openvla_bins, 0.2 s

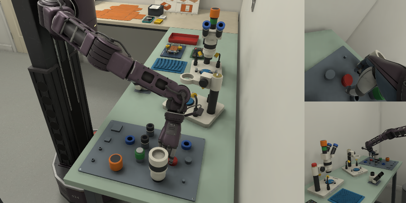R 68 177 800, 0 81 59, -28 56 -78, 28, tips 13 11 104, 13 67 105, 5 37 63, -8 33 56, -18 33 50. Base. Camera 651, 0 -81 -59

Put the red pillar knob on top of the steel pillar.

128 137 133 128 128 128 89 128 128 128 128 128 128 128 128 128 128 128 128 128 128 128 128 128 128
